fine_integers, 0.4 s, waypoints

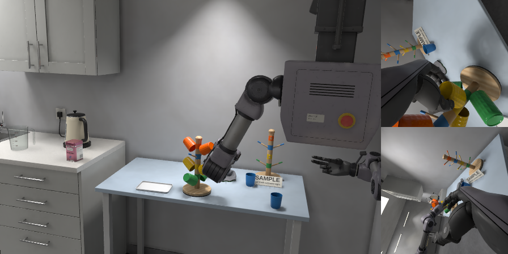R 450 -21 1090, -47 84 26, 80 53 -28, 72, tips 15 4 125, 24 90 126, 5 90 126, -11 40 66, -27 38 59. L 484 513 966, 37 78 -51, -68 60 42, 42, tips 15 -17 125, 23 -75 126, 5 -74 125, -12 -42 56, -28 -40 51. Base. Camera -1181 71 1568, 92 31 -22, 33 -95 3
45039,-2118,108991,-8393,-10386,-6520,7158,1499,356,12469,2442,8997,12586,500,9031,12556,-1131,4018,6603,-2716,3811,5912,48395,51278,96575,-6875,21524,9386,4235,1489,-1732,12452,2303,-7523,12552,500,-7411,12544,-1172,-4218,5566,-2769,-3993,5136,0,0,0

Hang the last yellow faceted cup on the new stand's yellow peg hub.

45084,-2131,108927,-8391,-10388,-6520,7148,1492,389,12471,2449,9017,12585,500,9052,12557,-1159,4094,6528,-2743,3805,5921,48395,51278,96575,-6876,21517,9379,4354,1489,-1625,12450,2303,-7628,12551,500,-7513,12540,-1159,-4222,5558,-2748,-4001,5130,10,37,1
